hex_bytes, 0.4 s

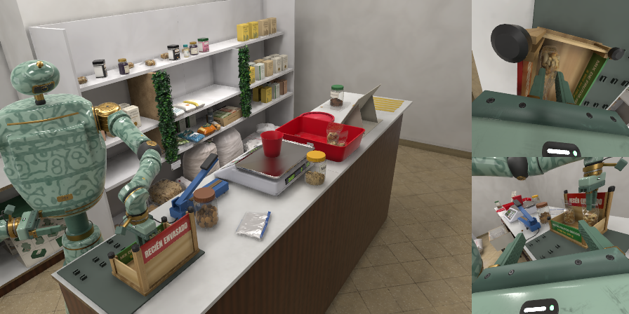R -661 735 1061, 96 4 29, 29 -1 -96, 100. L -348 800 966, 0 100 0, -79 0 61, 20. Base. Camera 942, -2 44 90, 100 5 0

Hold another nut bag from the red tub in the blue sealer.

80080080080080080018480980350D800800800D1B800800800
